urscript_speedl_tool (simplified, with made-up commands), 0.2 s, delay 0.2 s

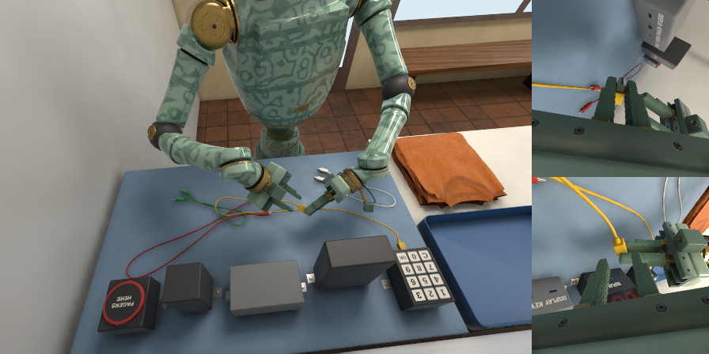R 59 581 344, 65 76 -1, 57 -47 67, 30. L 110 621 339, -79 47 -40, -32 -86 -39, 13. Base. Camera 709, -2 80 59, 100 2 0

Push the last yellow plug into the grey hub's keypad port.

right: speedl(in_tool([0.000, 0.000, 0.000, 0.00, 0.00, 0.00]), a=5)
right: rq_move(186)
left: speedl(in_tool([0.000, 0.000, 0.000, 0.00, 0.00, 0.00]), a=5)
left: rq_move(255)
set_base([0.000, 0.000, 0.00])
